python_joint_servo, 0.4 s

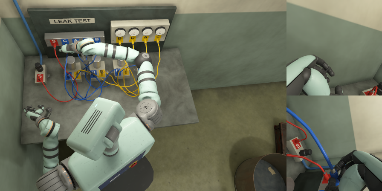R joints 69 51 -54 91 71 -55 7, 628 -132 274, 51 -12 -85, 51 84 19, 0, tips 14 28 89, 16 49 91, 5 29 66. L joints 10 12 -24 136 6 -101 134, 453 158 222, 74 -44 -51, -51 -86 1, 14, tips 14 -21 90, 14 -59 91, 6 -36 63. Torso joints 339. Base. Camera -125 99 1340, 25 -35 -90, -61 -78 14
right.servo_j([1.196, 0.894, -0.941, 1.595, 1.247, -0.952, 0.126])
right.gripper.move(0.000)
right.move_thumb(0.014, 0.028, 0.089)
right.move_index(0.016, 0.049, 0.091)
right.move_middle(0.005, 0.029, 0.066)
left.servo_j([0.174, 0.202, -0.415, 2.374, 0.103, -1.770, 2.346])
left.gripper.move(0.014)
left.move_thumb(0.014, -0.021, 0.090)
left.move_index(0.014, -0.059, 0.091)
left.move_middle(0.006, -0.036, 0.063)
torso.move(0.339)
base.move(0.000, 0.000, 0.000)

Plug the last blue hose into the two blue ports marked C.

right.servo_j([1.194, 0.897, -0.940, 1.595, 1.248, -0.948, 0.123])
right.move_thumb(0.017, 0.043, 0.081)
right.move_index(0.018, 0.033, 0.081)
left.servo_j([0.175, 0.200, -0.418, 2.373, 0.100, -1.772, 2.346])
left.gripper.move(0.015)
left.move_thumb(0.013, -0.020, 0.091)
left.move_index(0.013, -0.059, 0.091)
left.move_middle(0.006, -0.037, 0.063)
base.move(0.005, 0.009, 0.050)
